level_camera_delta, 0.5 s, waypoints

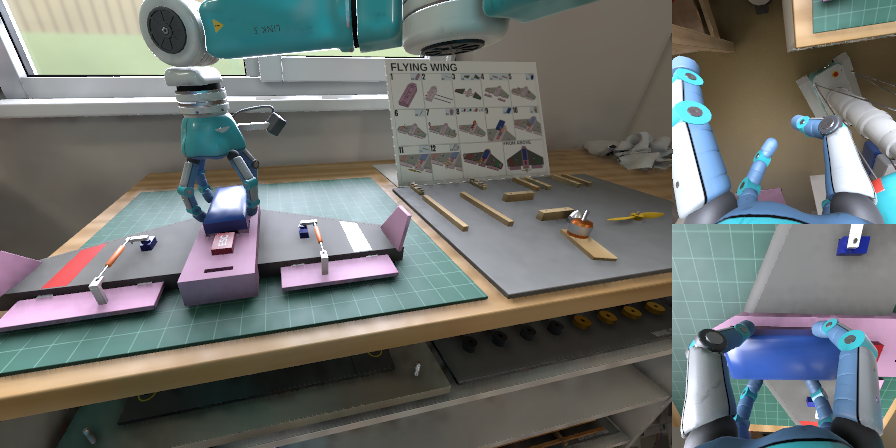R -164 170 400, 4 100 4, -53 6 -84, 81, tips 0 -49 123, 47 0 123, 0 46 123, -45 0 123. L -392 38 22, 0 100 0, 65 0 76, 26, tips 0 20 123, 96 0 108, 0 -19 123, -93 0 111. Base. Head -36 28. Camera 234, 0 46 89, 100 0 0

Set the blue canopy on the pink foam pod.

R500506499498500504485t500503500i494499500m501496500r504499499 L500499500500500500499t500500500i500500500m500500500r497500497 B501500500 E501500
